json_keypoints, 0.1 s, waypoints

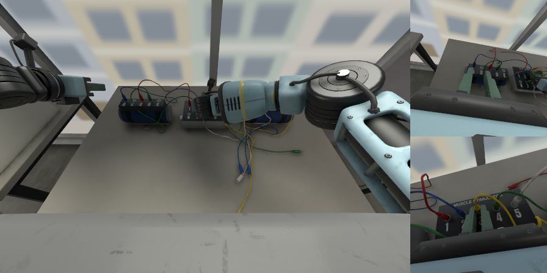R 685 -6 872, 78 -2 -62, -1 -100 1, 11. L 564 345 1047, 81 -8 -58, -9 -100 0, 25. Base. Head 0 54. Camera 183 0 1304, 59 0 -81, 0 -100 0
{"right": {"points": [591.4, -4.5, 946.7, 685.6, 9.2, 871.9, 685.2, -21.9, 872.2]}, "left": {"points": [467.0, 354.2, 1116.5, 562.0, 322.4, 1046.7, 566.3, 367.5, 1046.6]}, "base": [0.0, 0.0, 0.000], "head": [-0.001, 0.944]}

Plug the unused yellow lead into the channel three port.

{"right": {"points": [592.9, -6.3, 935.4, 684.9, 2.7, 858.2, 684.7, -17.3, 858.3]}, "left": {"points": [468.5, 354.2, 1115.6, 564.0, 322.7, 1046.3, 568.1, 367.7, 1046.4]}, "base": [-0.1, 0.2, 0.000], "head": [-0.001, 0.935]}
